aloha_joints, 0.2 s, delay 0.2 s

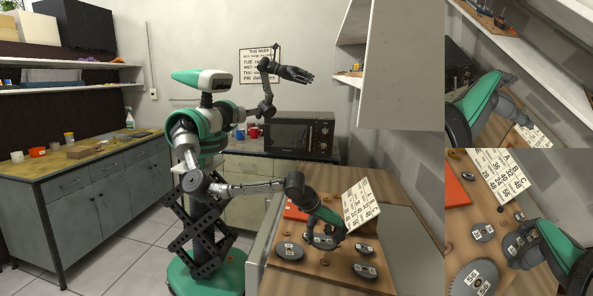R joints 49 44 -18 68 65 -74 -33, 612 -395 931, 0 0 -100, 87 49 0, 66, tips 15 6 125, 25 87 125, 7 88 125, -10 41 58, -21 40 52. L joints 92 50 -28 121 53 -107 120, 470 210 1399, 73 -55 -41, -59 -81 4, 96, tips 15 12 123, 21 -106 124, 4 -106 125, -13 -107 122, -28 -104 102. Torso joints 273. Base. Camera 593 -1079 1409, -39 88 -28, 92 40 -3
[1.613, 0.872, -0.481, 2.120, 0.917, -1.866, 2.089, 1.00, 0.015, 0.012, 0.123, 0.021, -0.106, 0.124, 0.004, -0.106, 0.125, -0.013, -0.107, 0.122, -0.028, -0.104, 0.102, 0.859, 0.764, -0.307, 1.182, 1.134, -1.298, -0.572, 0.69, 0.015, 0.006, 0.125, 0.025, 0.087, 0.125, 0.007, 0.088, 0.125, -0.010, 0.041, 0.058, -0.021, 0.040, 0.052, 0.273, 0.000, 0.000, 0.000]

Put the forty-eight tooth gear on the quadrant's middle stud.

[1.610, 0.874, -0.479, 2.122, 0.917, -1.864, 2.090, 1.00, 0.015, 0.012, 0.123, 0.021, -0.106, 0.124, 0.004, -0.106, 0.125, -0.013, -0.107, 0.122, -0.028, -0.104, 0.102, 0.712, 0.777, -0.366, 1.606, 0.946, -1.291, -0.061, 0.54, 0.018, 0.051, 0.115, 0.022, 0.061, 0.122, 0.006, 0.065, 0.120, -0.011, 0.042, 0.056, -0.021, 0.041, 0.052, 0.274, 0.000, 0.000, 0.000]
